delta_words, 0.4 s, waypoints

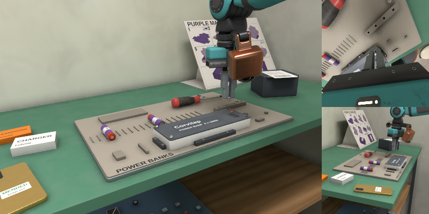R 168 180 626, 0 100 0, 100 0 4, 7. Camera 1106, -2 32 95, 100 5 0

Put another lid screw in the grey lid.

R left 5 down 14 near 6 ccw 16 close 7
